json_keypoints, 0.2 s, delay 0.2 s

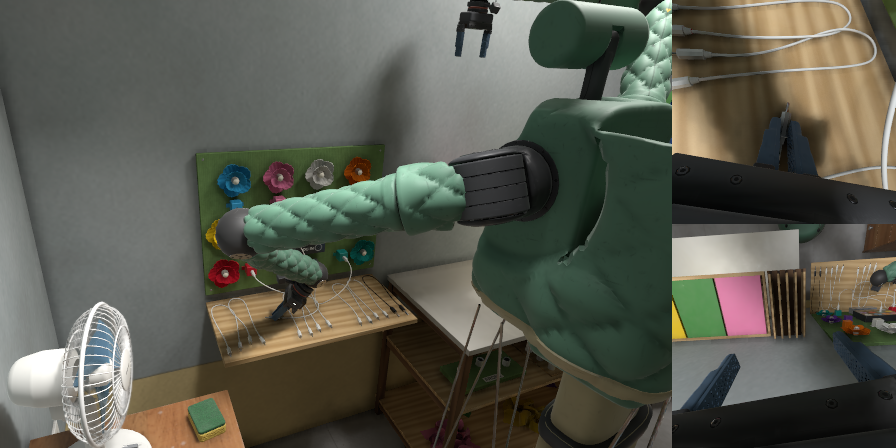R 660 -338 883, 0 0 -100, 0 100 0, 110. L 768 319 16, 33 53 -79, 85 -53 0, 10. Base. Camera -402 910 906, 76 -53 -38, -56 -83 5
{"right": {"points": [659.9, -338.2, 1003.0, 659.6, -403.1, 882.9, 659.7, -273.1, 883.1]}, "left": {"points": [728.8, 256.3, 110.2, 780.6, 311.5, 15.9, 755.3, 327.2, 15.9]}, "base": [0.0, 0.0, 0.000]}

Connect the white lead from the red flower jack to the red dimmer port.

{"right": {"points": [659.9, -338.3, 1003.1, 659.6, -403.1, 882.9, 659.6, -273.1, 883.2]}, "left": {"points": [721.6, 254.8, 125.8, 772.7, 309.5, 31.5, 756.0, 321.3, 31.5]}}
